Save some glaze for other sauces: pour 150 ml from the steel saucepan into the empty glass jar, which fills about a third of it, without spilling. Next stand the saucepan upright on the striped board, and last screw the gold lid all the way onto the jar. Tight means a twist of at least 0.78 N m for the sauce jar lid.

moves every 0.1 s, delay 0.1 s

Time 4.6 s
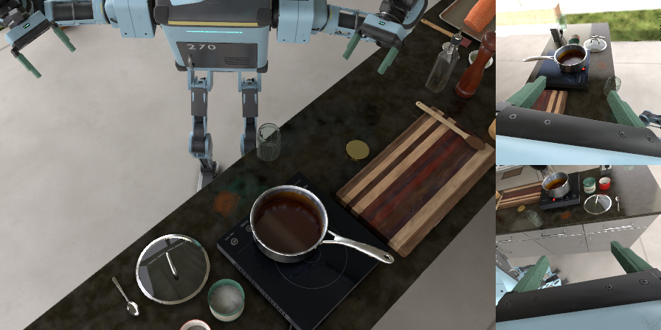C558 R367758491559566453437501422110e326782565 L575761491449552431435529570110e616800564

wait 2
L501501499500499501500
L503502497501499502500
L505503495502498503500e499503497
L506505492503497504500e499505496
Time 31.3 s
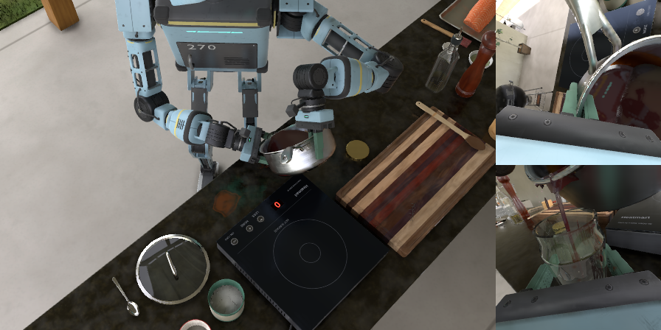C558 R525844472596522483483500402077e413851527 L543791435511568427451568555007e598788510

hold
hold
hold
hold
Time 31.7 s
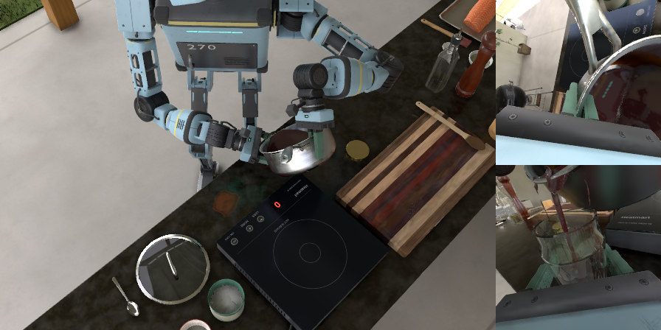C558 R525844472596522483483500402077e413851527 L543791435511567427451568555007e598788510

hold
L498496503
hold
L499496503501500502500
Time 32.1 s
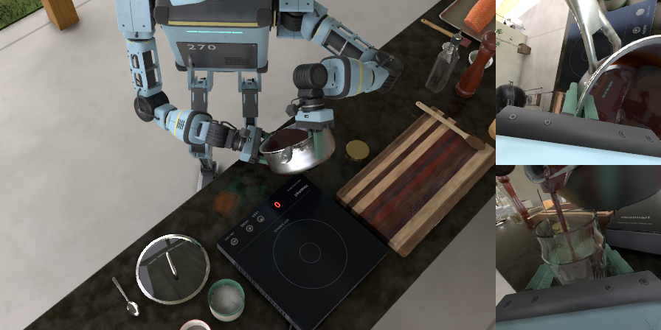C558 R525844472596522483483500402077e413851527 L543791436511568427451568555007e598788509

hold
L499496503
hold
hold
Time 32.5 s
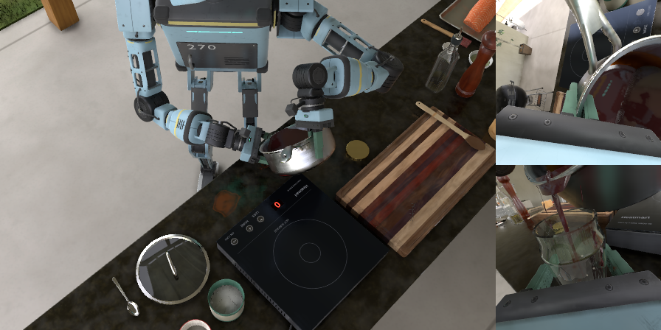C558 R525844472596522483483500402077e413851527 L543791436511567426452568555007e598788510

hold
hold
hold
hold
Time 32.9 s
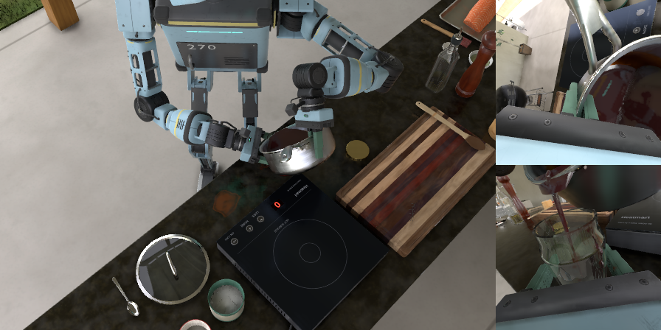C558 R525844472596522483483500402077e413851527 L543791436511567426452568555007e598788510

hold
L498495503501500502500
hold
hold
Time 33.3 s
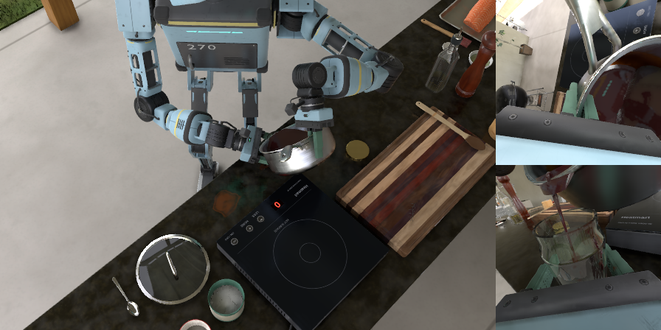C558 R525844472596522483483500402077e413851527 L543790436511566426452569554007e598788510

hold
hold
hold
hold
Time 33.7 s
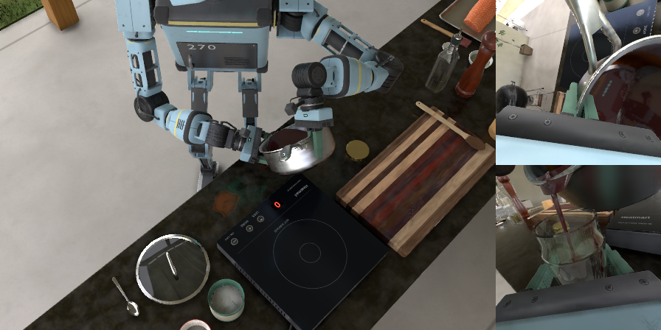C558 R525844472596522483483500402077e413851527 L543790436511566426452569554007e598788510

L499495503501500502500
hold
hold
hold
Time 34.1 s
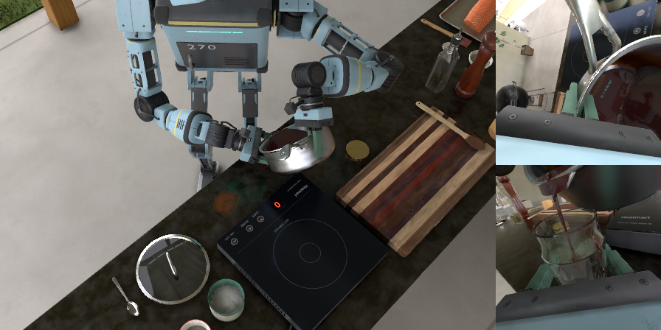C558 R525844472596522483483500402077e413851527 L543790436511566425452569554007e598788510

hold
hold
hold
L498496503
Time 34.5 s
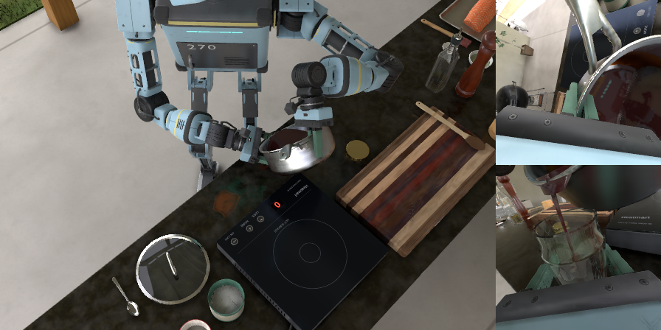C558 R525844472596522483483500402077e413851527 L543790436511566426452569554007e598788510

hold
hold
L499496502501500502500
hold
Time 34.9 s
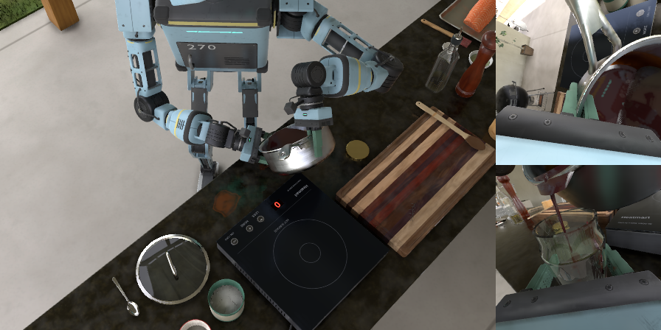C558 R525844472596522483483500402077e413851527 L543790436511565425452570554007e598788509

hold
L499496503
hold
L499495503501500502500
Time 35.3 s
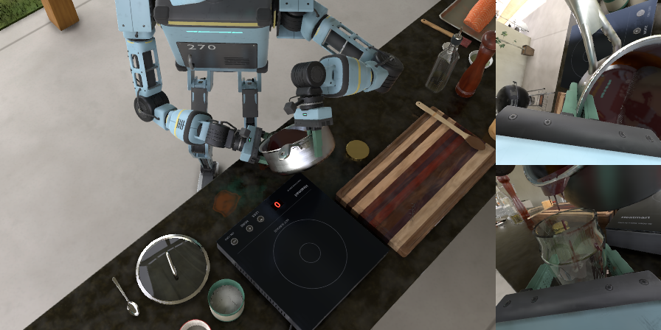C558 R525844472596522483483500402077e413851527 L543790436512565425453570554007e598788510

hold
hold
hold
L498496502
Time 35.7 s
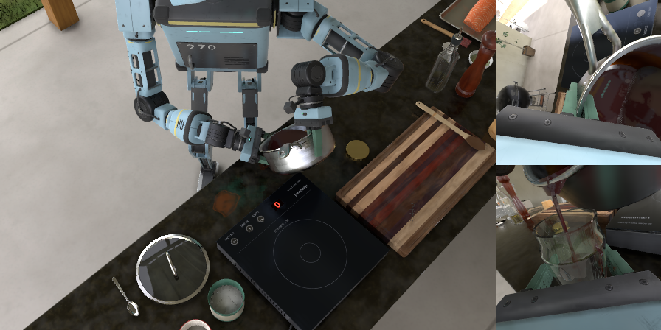C558 R525844472596522483483500402077e413851527 L543790436512565425453570553007e598788510

hold
L499496503501500502500
L499496503
hold
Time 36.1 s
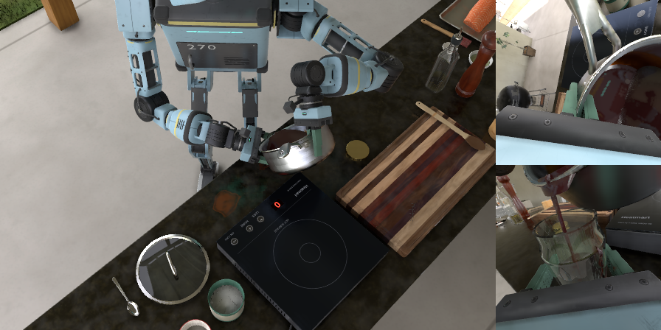C558 R525844472596522483483500402077e413851527 L542790437512564424453571553007e598788510

hold
hold
hold
hold
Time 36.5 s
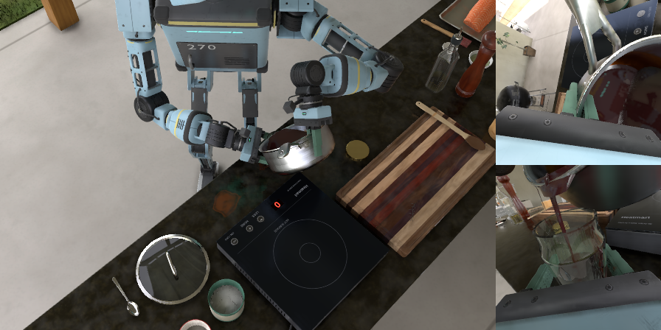C558 R525844472596522483483500402077e413851527 L542790437512564424453571553007e598788510

hold
hold
L499496503
L499496503501500502500
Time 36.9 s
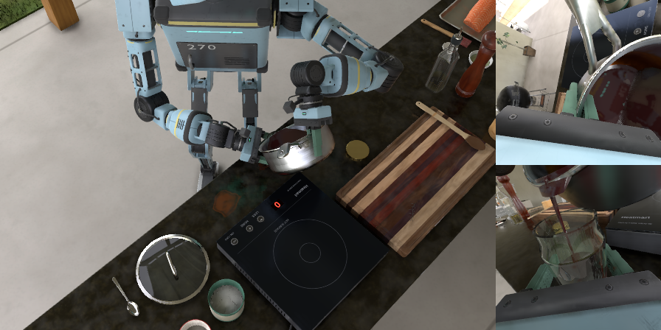C558 R525844472596522483483500402078e413851527 L542789437512564424453571553007e598788509

hold
L499496502
hold
hold
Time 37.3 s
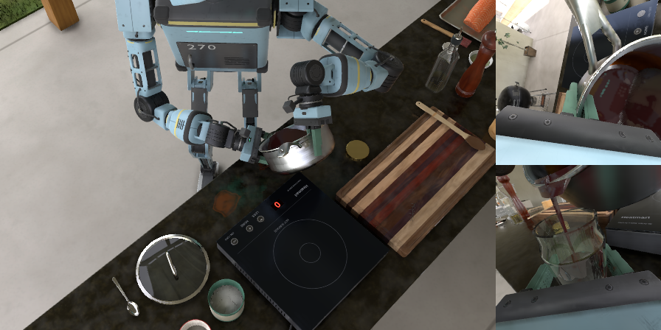C558 R525844472596522483483500402078e413851527 L542789437512564424453571553007e598788510

L498496503
hold
hold
hold
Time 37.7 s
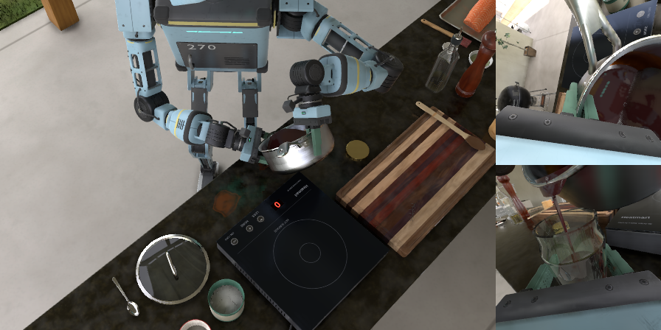C558 R525844472596522483483500402078e413851527 L542789437512564424453571553007e598788509

hold
L499496502501499502500
hold
hold
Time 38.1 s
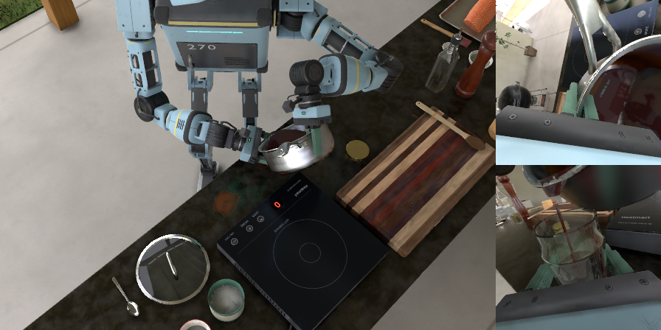C558 R525844472596522483483500402078e413851527 L542789437513564424453572552007e598788509

hold
hold
L499496503501500502500
hold
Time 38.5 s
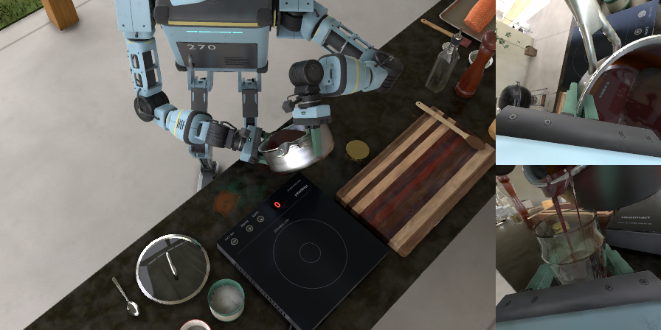C558 R525844472596522483483500402078e413851527 L542789437513564424453572552007e598788509

hold
L499496502
hold
L499496502501500502500
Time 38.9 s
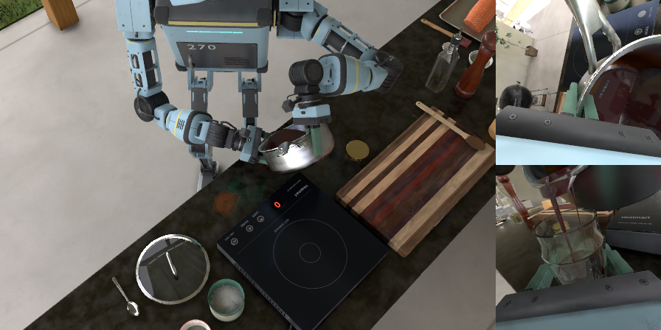C558 R525844472596522483483500402078e413851527 L542789437513563424453572552007e598788509

hold
hold
hold
hold
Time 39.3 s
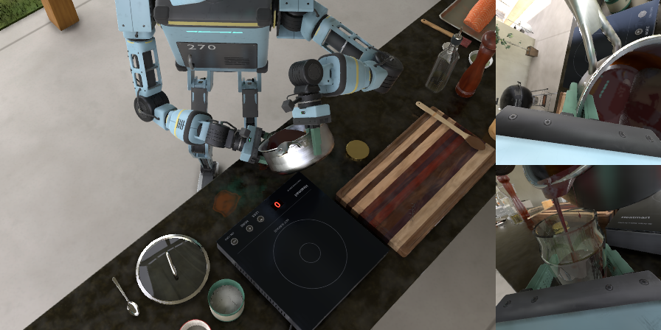C558 R525844472596522483483500402078e413851527 L542789437513563423454572551007e598788509

L499496503
hold
hold
hold
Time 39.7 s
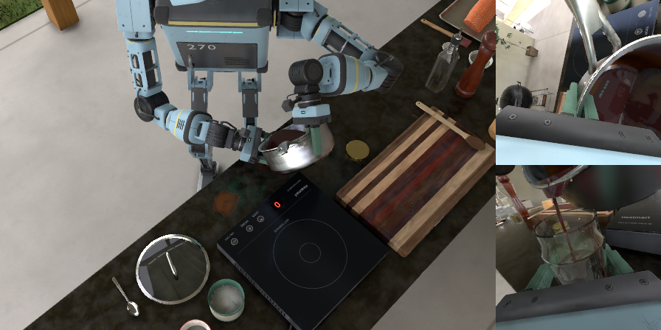C558 R525844472596522483483500402078e413851527 L542789437513563423453572551007e598788509

L499496502501500501500
hold
L498496503
hold
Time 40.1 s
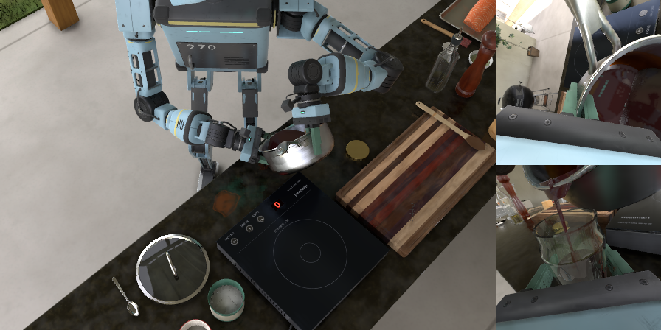C558 R525844472596522483483500402078e413851527 L542789437514563423454573551007e598788509

hold
hold
hold
hold
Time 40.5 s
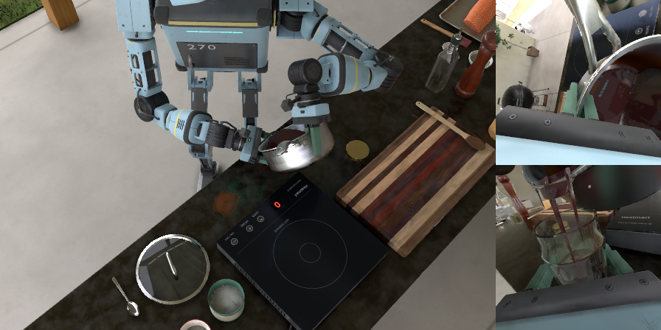C558 R525844472596522483483500402078e413851527 L542789437514563423454573551007e598788509

hold
hold
L499496502501500502500
hold
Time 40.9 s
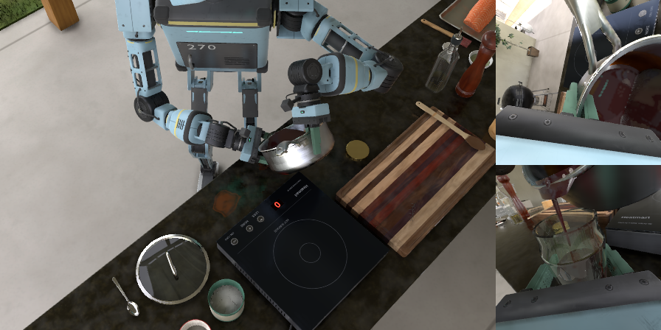C558 R525844472596522483483500402078e413851527 L542789437514563423454573551007e598788509

L498496503
hold
hold
L499496502501500502500
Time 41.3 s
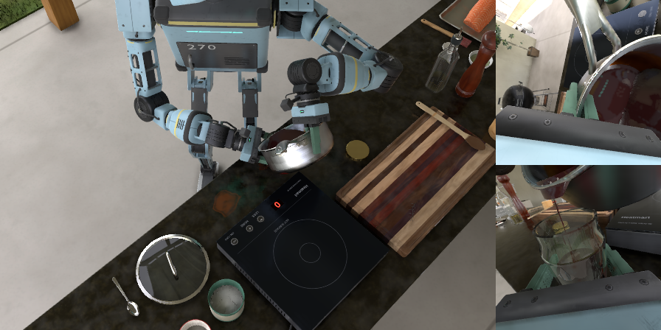C558 R525844472596522483483500402078e413851527 L542788438514562423454573551007e598788509

hold
hold
L499496502501500502500
hold
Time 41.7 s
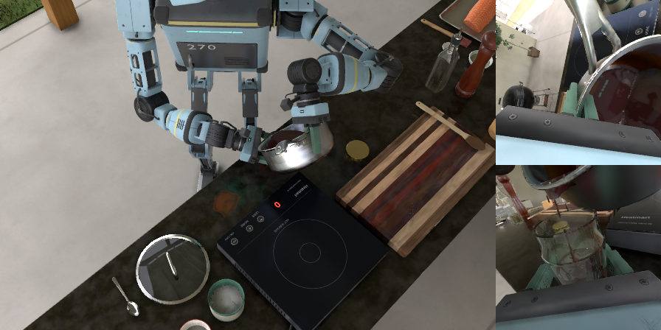C558 R525844472596522483483500402078e413851527 L542788438514562423455573551007e598788509

hold
hold
hold
L501499500504500504500
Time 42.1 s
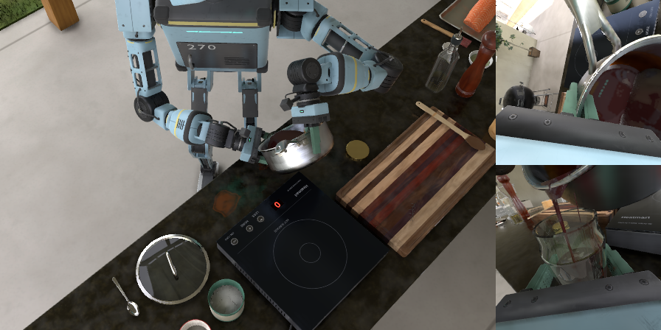C558 R525844472596522483483500402078e413851527 L542788438514562423455574550007e598788509

L503502498506500506500
L504504496507500507500
L504505495508500507500
L504505495508500508500
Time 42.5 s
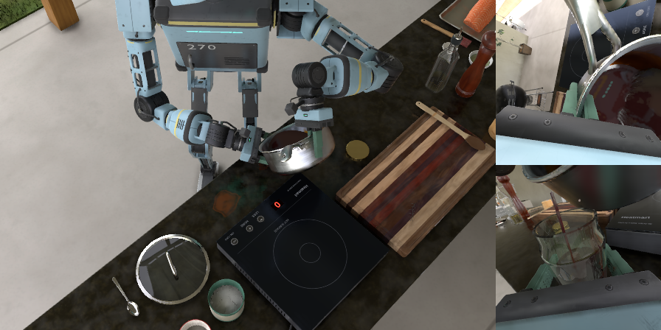C558 R525844472596522483483500402078e413851527 L543791436510568427451567556007e598788509

L504505495508500508500
L504504497508500507500
L502502498507500505500
L501500499505500505500
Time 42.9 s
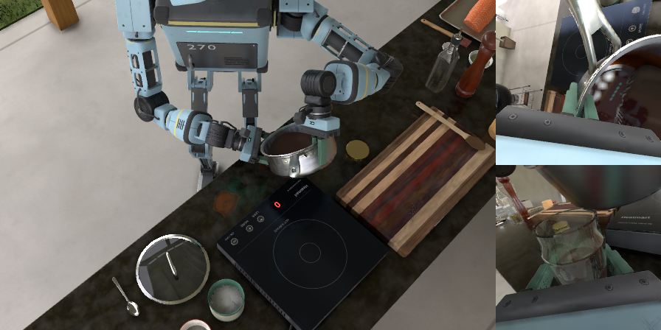C558 R525844472596522483483500402078e413851527 L545794433505576435447557562007e598789509

L500498500504500505500
L500497502
hold
hold
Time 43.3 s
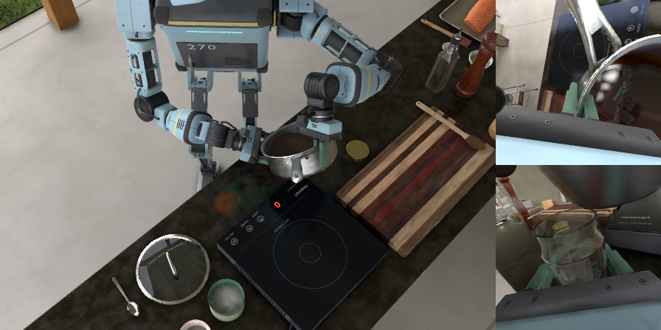C558 R525844472596522483483500402078e413851527 L546795432503578437445554564007e598789509

hold
hold
hold
hold
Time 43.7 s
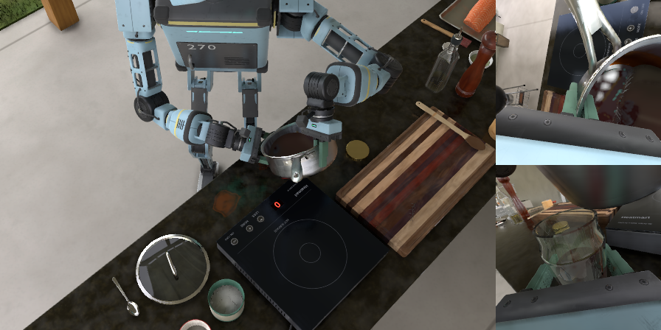C558 R525844472596522483483500402078e413851527 L546795432503578437445554564007e598789509

hold
L499496502
hold
hold
